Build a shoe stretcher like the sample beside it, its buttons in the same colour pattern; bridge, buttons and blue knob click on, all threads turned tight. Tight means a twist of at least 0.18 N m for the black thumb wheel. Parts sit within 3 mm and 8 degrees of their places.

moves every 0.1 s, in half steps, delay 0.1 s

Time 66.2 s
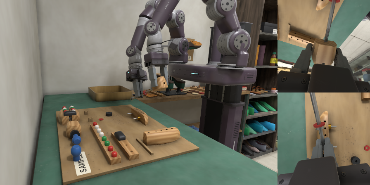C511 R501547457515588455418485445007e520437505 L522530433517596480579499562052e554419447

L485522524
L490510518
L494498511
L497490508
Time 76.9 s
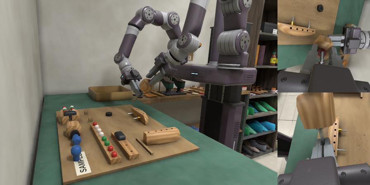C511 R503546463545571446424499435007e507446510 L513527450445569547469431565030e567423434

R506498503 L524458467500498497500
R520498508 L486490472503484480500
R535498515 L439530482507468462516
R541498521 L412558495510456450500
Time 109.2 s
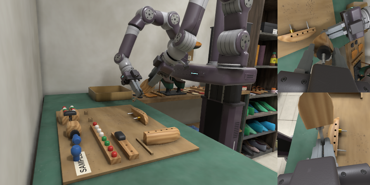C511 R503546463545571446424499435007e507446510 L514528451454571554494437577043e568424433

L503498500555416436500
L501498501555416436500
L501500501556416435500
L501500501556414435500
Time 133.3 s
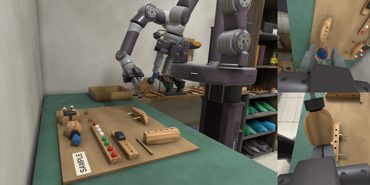C511 R505543460545571446423501437007e510443509 L522517439474596513414483452038e578407444

R489506503521526487500 L501498499
R484508504530538482500
R484510507535544479500
R484510507535548479500
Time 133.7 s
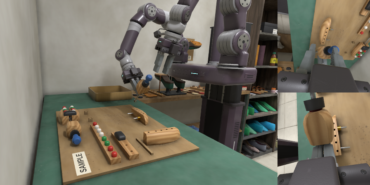C511 R503545461542576450412520457007e510442508 L522517439475596513414484452038e579407444

R483510506535550479500
R483510506537552480500
R482512507535552482500
R483512506534552483500
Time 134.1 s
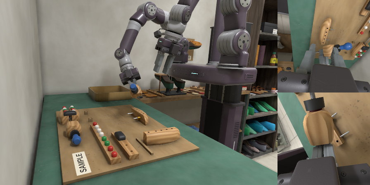C511 R499547462537582456408538494007e509441506 L523517439475596513414484452038e579407444

R482510504532554484500
R483510506531556486500
R483510506530556487500
R482510507530558487500 L503502503499504501500
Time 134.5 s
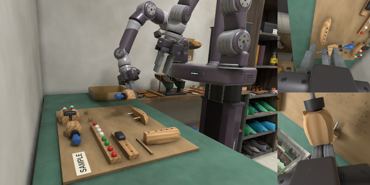C511 R495550463530588464423545545007e508441504 L523517439475596513414484452038e579407444

R482510507528558489500 L500516503492526500500
R483510506527560490500 L497532503484550501540
R482510504527560493500 L493540504480566500540
R482510507527560493500 L492544509479576499539
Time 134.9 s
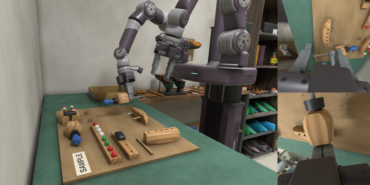C511 R491553464525592471449538577007e508441502 L522520439477597512407481469055e576409444

R482508507524560496500 L490544513480578500500
R483510506523562497500 L490544516480578500500
R484510504523562497500 L490542516482578499500e449524503
R483510506521562499500 L490542513484580499500e449528503
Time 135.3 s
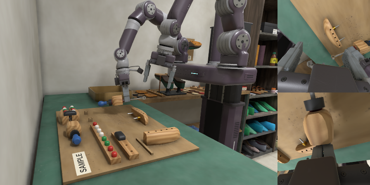C511 R486556465516597480497521598007e507442499 L520531442484598508408482535094e566414444

R482510507520562500500e500502494 L489542511484578499500e451530504
R484512507518564501500e499510487 L490542513486578497500e475518506
R484510504517564503500e501504493 L489542514486580497500e455534509
R486512506517564503500e499512484 L490544513487580496500e470518507
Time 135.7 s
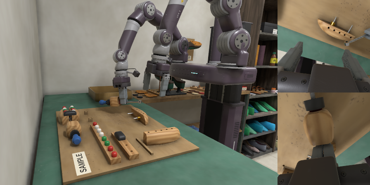C511 R483559466511599487536508593007e507443496 L517540444489599506437489577094e556420445

R483512506517564506500e499506493 L487544513490580496500e453536510
R486516506516564507500e501516484 L490544513491578494500
R487512504514562508500e503514483 L490540513491576494500
R492516506511558508500e500518486 L492538511494572494500
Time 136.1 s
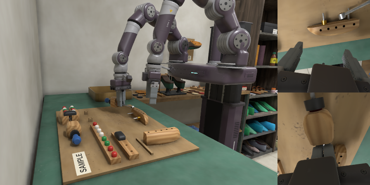C511 R479562467503600497578500562007e507446493 L514551447497600502498498600094e546428447

R493520504507536507500e497520489 L494528509496554496500
R497524503503514503500e493526490 L497516506497534497500
R500516500e494518494 L499506504499516499500
Re497508497
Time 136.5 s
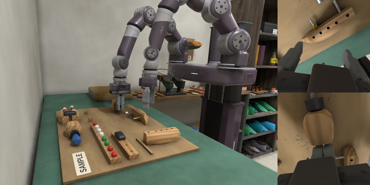C511 R477567468500600501590500544007e506450491 L513556448500600500533500595094e541434449

hold
R501496501
hold
hold
hold
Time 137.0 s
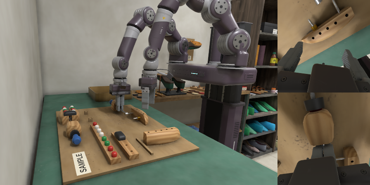C511 R477568468500600501590500544007e506451491 L513556448500600500533500594094e541435449

R503494500
hold
R501496501
hold
hold
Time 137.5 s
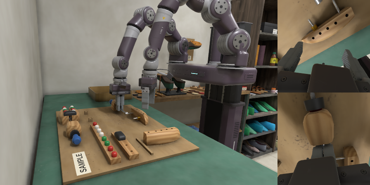C511 R477567468500600501590500544007e506451491 L513556448500600500533500594094e541435449

R494502511
R490506524
R493510533501502499500
R497510534
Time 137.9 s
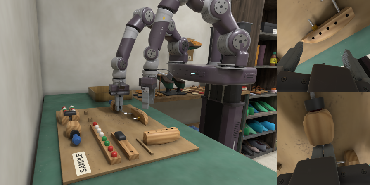C511 R476569471500600501590500544007e504451492 L513556448500600500533500594094e541435449

R503506523
R507500510
R510496504
R511496506
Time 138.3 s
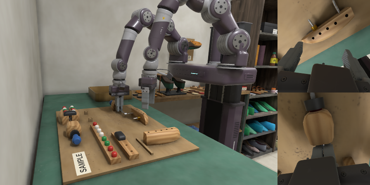C511 R476570475500600501590499543007e503452494 L513556449500600500533500594094e541435449

R514496506
R516498507
R510498504
R506496503
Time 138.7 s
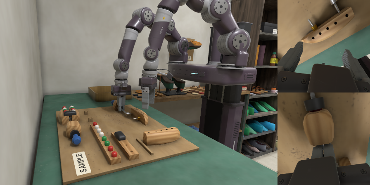C511 R478570476500600501590499543007e504451494 L513556448500600500533500594094e541435449

hold
hold
R506496503501500501500
R513496504
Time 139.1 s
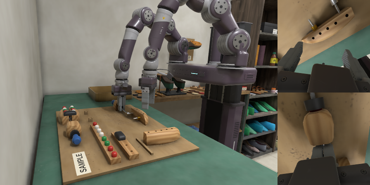C511 R479570476500600501590499543007e504450494 L513556448500600500533500594094e541435449

R521496510500502503500
R528498514499504501500
R528498514499506499500
R523498511499506499500
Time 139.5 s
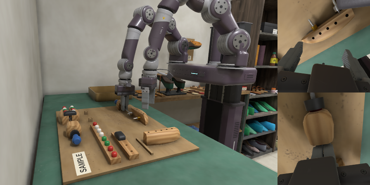C511 R483570478499600501591500542007e505449494 L513556448500600500533500594094e541435449

R513498507499504499500
R506498503499502499513
hold
hold
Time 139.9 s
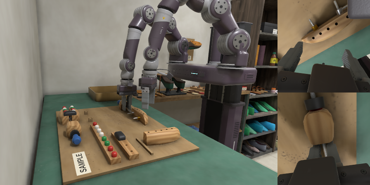C511 R485570480500600500592500539020e505448495 L513556448500600500533500594094e541435449

hold
hold
R501488501
R501476501
R503464500
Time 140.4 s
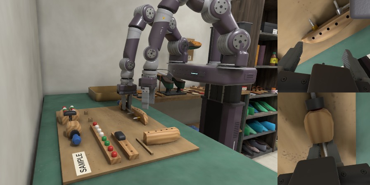C511 R485569480500600500592500539020e506447495 L513556448500600500533500594094e541435449

R503456500 L503498497
R501454501 L504498484500494500500
R501456501 L508500466500486500464
R503458500 L514500435500474500500
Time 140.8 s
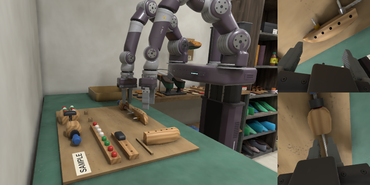C511 R485560480500600499592500539020e509440498 L513556446500600500530500595094e541435448

R501460499 L517500407500462500500
R503474500 L519500390499454501500
L521500385499452501500
L522500387500454500500
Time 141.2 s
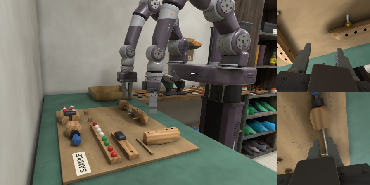C511 R485553480500600499592500539020e512435500 L516557426500600500502500600058e543435436

L521500385499454499500
L519504390497454500500
L519508398497456500500
L514514429499470499500
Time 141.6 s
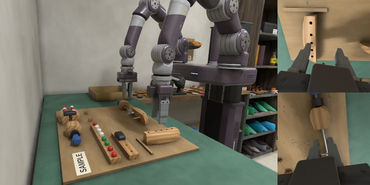C511 R485554480500600500592500539020e512435500 L519557406500600501473499596058e547437420

L508518460499484499500
L504512484
L503504497
hold
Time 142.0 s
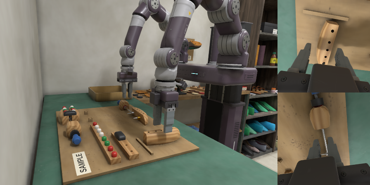C511 R485554480500600500592500539020e512435500 L521561395500600501459500591058e548441413

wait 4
R501500501
hold
hold
hold
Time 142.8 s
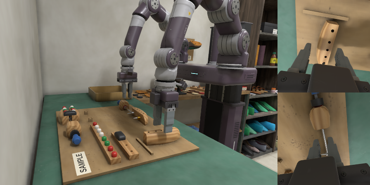C511 R485554480500600500592500539020e512435500 L521561395500600500459500591058e548441413

L500512503
L497526503
L499538504
L500538503
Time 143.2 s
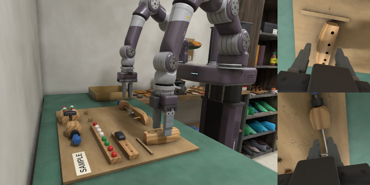C511 R485554480500600500592500539020e512435500 L521565395500600500459500591058e547443413

L501526501
L501512501499500501460
L501502501499500501460
L501498501500500500460
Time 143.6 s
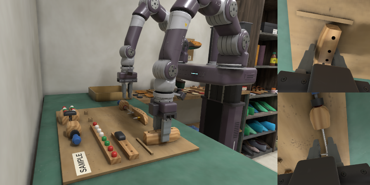C511 R485554480500600500592500539020e512435500 L521570395500600500459500591037e545448412

hold
R501500501500498500500
R506500503500490500500 L501492501
R513500501500478500500 L500478503500504500500
R524502501499458501500 L493440513500520500500
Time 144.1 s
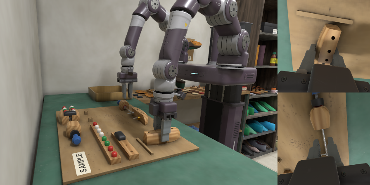C511 R486554480501600500591500542020e512435500 L521570395500600500459500591037e545448412

R533504501499438501500 L485406524500538500500
R540504503500428500500 L472398543500552500500
R538506501500430500500 L465414555500556500500
R524504501500456500500 L473448541500538500500
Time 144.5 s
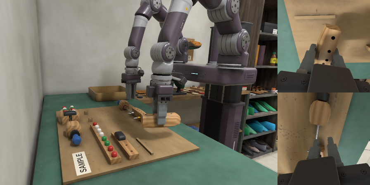C511 R492555480500600500567500574020e514434498 L517554400500600500482500598037e548436419

R508500500499482499500
Re507506510 Le497502497
R501500501500500500540e513510513 L501498501e497500497
R513500501500480500540e514508506 L482492530500518500500e484498516
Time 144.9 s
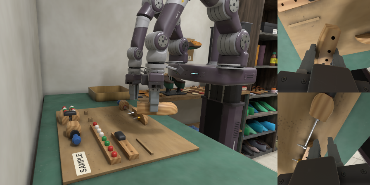C511 R495556479500600499550500586020e516435498 L514547405500600500499500600037e549432423

R528502500500448500540 L454488567500544500500e472500540
R538506498500428500540 L435490591500558500500e465508552
R540508497499424501533 L430494596500562500500e463516557
R540506494500424500500 L431498595500562500500e465520555
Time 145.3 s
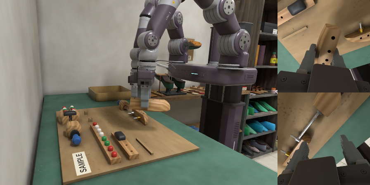C511 R499557479500600500521500598091e519435498 L506546416500600500524500597037e544432430

R540506491500424500500 L431504595501562501500e465526555
R538506487499424499500 L437524589501562501500e461542548
R537508486499424499500 L442548581501564501500e455558543
R537508483500424500500 L456574564501562501500e453572533
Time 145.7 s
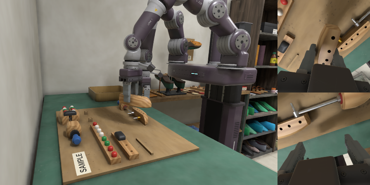C511 R507558477500600500466500594094e523435495 L491548435501600500564500577037e536438442

R535508482500424500500 L469590545501558501500e459580524
R534506477500424500500 L489578528500544503500
R531506474500424500500 L503554517500526503500
R528506472500424500500 L506526508500512503500
